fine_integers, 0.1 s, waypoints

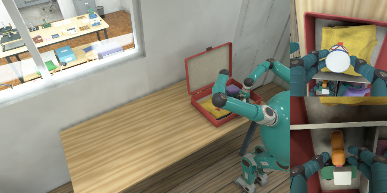R 369 -3 50, 1 0 -100, 100 -5 1, 35, tips 0 -27 146, 12 26 147, -12 26 146. L 431 238 201, 0 0 -100, 100 0 0, 40, tips 0 29 145, 12 -27 146, -12 -29 147. Base. Camera -330 1267 1334, 67 -33 -67, -51 -85 -9
36948,-318,5004,22674,21633,77,3544,0,-2683,14577,1152,2583,14684,-1152,2559,14641,43098,23797,20087,-22152,-22262,-91,3963,0,2872,14537,1152,-2685,14648,-1151,-2917,14659,0,0,0

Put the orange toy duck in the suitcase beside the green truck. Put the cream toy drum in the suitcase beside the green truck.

37031,-365,4994,22701,21647,206,3557,0,-2679,14576,1152,2595,14678,-1152,2525,14637,43068,23803,20138,-22043,-22314,-14,2570,0,1546,14175,1151,-1617,14352,-1152,-1778,14398,-2,-30,2
